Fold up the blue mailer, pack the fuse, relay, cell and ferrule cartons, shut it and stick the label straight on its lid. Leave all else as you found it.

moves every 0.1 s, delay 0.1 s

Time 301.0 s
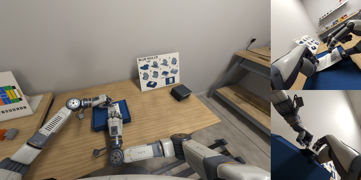C545 R467627326491539592488408538016t515531625i524562626m507562625r490540566l478539559e558625282 L460631345557581516431557456000t521456580i517452624m506456574r490460566l478461560e385611254 E500545

L500509500
L500508500
R500500501
hold
hold
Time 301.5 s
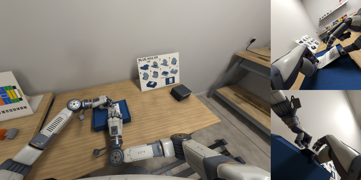C545 R467627326491539592488408538016t515531625i524562626m507562625r490540566l478539559e558625283 L460632345557580517431558456000t521456580i517451625m506456574r490460566l478461560e386612254 E500545

R500501502 L502500501e497496503
R500502503 L505493502
L511492504i500502499
R500501501 L515496505
Rt499500499 L512504503i500499500
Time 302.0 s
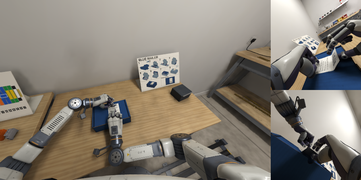C545 R467627326491539592488408538016t516531625i524562626m507562625r490540566l478539559e558625282 L463630346557581516431557456000t521456580i517453624m506456574r490460566l478461560e385611255 E500545

L505510502
L500510500
Li499496502
Rt499502500 L499500500
Rt499503500 L497494500
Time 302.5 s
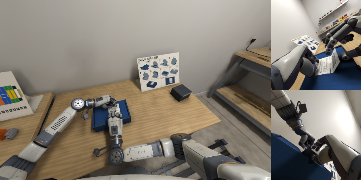C545 R467628327491539592488408538018t515529624i524562626m507562625r490540566l478539559e558625283 L465632346557580516431558456000t521456580i517450625m506456574r490460566l478461560e387613257 E500545

L484491496i499500500
L472494491i501504499
Rt499501500 L477504491
L490512496
L498511500
